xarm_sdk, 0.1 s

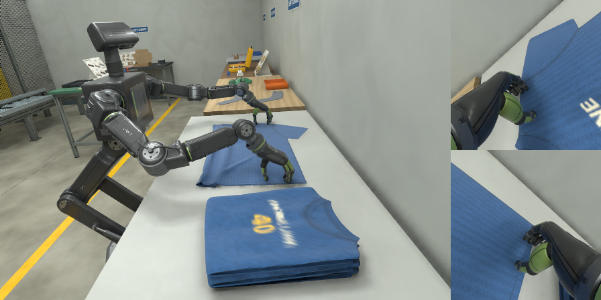R 653 -309 16, 1 0 -100, 100 -1 1, 51, tips 15 14 124, 21 79 125, 4 80 125, -13 81 121, -27 82 110. L 657 295 16, 1 0 -100, -100 1 -1, 51, tips 14 -14 124, 21 -80 125, 4 -80 125, -13 -81 122, -27 -83 109. Base. Camera 542 -1119 503, -7 91 -41, 100 4 -8
right.set_servo_cartesian([653.2, -308.7, 16.3, 179.2, 0.0, 89.5])
right.set_gripper_position(449)
right.move_thumb(15.0, 13.8, 124.2)
right.move_index(21.1, 79.4, 125.3)
right.move_middle(4.1, 79.7, 125.4)
right.move_ring(-12.5, 80.6, 121.3)
right.move_little(-27.1, 82.2, 109.7)
left.set_servo_cartesian([657.2, 295.2, 16.0, -179.7, 0.1, -90.3])
left.set_gripper_position(452)
left.move_thumb(14.3, -13.9, 124.4)
left.move_index(21.0, -79.7, 125.5)
left.move_middle(3.8, -80.0, 125.4)
left.move_ring(-12.8, -81.0, 121.5)
left.move_little(-27.2, -82.5, 109.4)
base.move(0.0, 0.0, 0.0)

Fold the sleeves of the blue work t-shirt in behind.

right.set_servo_cartesian([652.7, -308.6, 14.1, 179.3, 0.0, 89.5])
right.set_gripper_position(422)
right.move_thumb(15.0, 16.8, 124.2)
right.move_index(21.1, 77.4, 125.3)
right.move_middle(4.1, 79.6, 125.4)
right.move_ring(-12.5, 73.6, 121.3)
right.move_little(-27.1, 76.3, 108.7)
left.set_servo_cartesian([656.5, 295.0, 12.9, -179.9, 0.1, -90.3])
left.set_gripper_position(425)
left.move_thumb(15.3, -16.9, 124.4)
left.move_index(21.0, -77.7, 125.5)
left.move_middle(3.8, -79.0, 125.4)
left.move_ring(-12.8, -74.0, 121.5)
left.move_little(-27.2, -76.5, 109.4)
